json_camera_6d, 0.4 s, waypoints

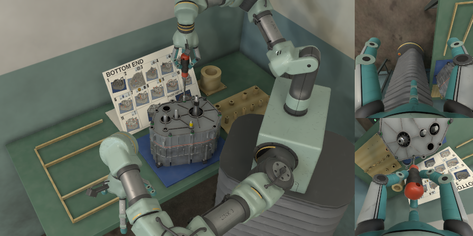R 29 -206 1522, -1 71 70, -89 -32 32, 27, tips 0 -21 146, 19 11 146, -18 10 146. L -143 244 1151, -1 71 71, -85 -37 37, 142, tips 0 82 146, 71 -41 147, -71 -41 147. Base. Camera 1295, 0 -71 -70
{"right": {"position": [0.029, -0.206, 1.522], "rotation": [-0.450, 0.626, -0.637, -0.893, -0.320, 0.317], "gripper": 0.027, "thumb": [0.000, -0.021, 0.146], "index": [0.019, 0.011, 0.146], "middle": [-0.018, 0.010, 0.146]}, "left": {"position": [-0.143, 0.244, 1.151], "rotation": [-0.521, 0.601, -0.606, -0.853, -0.372, 0.366], "gripper": 0.142, "thumb": [0.000, 0.082, 0.146], "index": [0.071, -0.041, 0.147], "middle": [-0.071, -0.041, 0.147]}, "base": [0.000, 0.000, 0.000]}

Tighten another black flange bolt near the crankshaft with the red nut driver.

{"right": {"position": [0.029, -0.207, 1.521], "rotation": [-1.000, -0.022, 0.021, 0.031, -0.703, 0.710], "gripper": 0.012, "thumb": [0.000, -0.012, 0.142], "index": [0.006, 0.004, 0.140], "middle": [-0.005, 0.004, 0.139]}, "left": {"position": [-0.143, 0.245, 1.151], "rotation": [-0.521, 0.601, -0.606, -0.853, -0.372, 0.365], "gripper": 0.142, "thumb": [0.000, 0.082, 0.147], "index": [0.071, -0.041, 0.147], "middle": [-0.071, -0.041, 0.147]}, "base": [0.000, 0.000, 0.000]}
